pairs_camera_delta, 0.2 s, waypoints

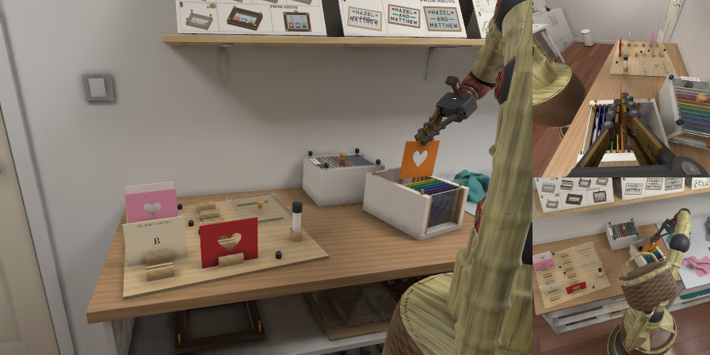R 463 -113 1035, -72 68 -13, -44 -30 84, 2. Base. Camera 487, 0 -95 -32

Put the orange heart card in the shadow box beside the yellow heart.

position x=+0 y=+8 z=+3 grip=-2 | base forward=+0 left=+0 turn_left=+0.0
